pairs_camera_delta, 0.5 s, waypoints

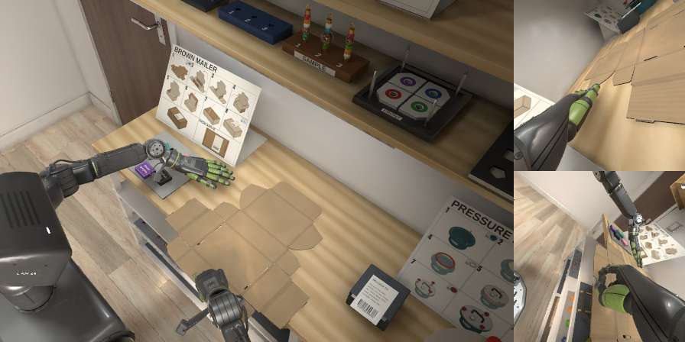R -129 340 1110, 2 52 85, -48 -75 47, 0, tips 33 78 95, 28 109 121, 5 41 64, -10 38 59, -22 37 54. L -180 56 1397, 24 65 72, -97 11 22, 28, tips 56 -104 75, 26 -140 102, 5 -153 102, -18 -145 97, -40 -123 85. Base. Camera 1876, 0 -66 -75

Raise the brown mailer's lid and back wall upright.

R: position x=+2 y=+7 z=+12 rotation rx=+0.0 ry=+0.3 rz=+0.4 thumb thumb_x=+0 thumb_y=+0 thumb_z=+1 index index_x=+0 index_y=+0 index_z=+0 middle middle_x=+0 middle_y=+0 middle_z=+0 ring ring_x=+0 ring_y=+0 ring_z=+0 little little_x=+0 little_y=+0 little_z=+0 | L: position x=+0 y=+0 z=-1 grip=-1 thumb thumb_x=+0 thumb_y=+0 thumb_z=+0 index index_x=+1 index_y=-2 index_z=-3 middle middle_x=+0 middle_y=+0 middle_z=+0 little little_x=+0 little_y=+1 little_z=+1
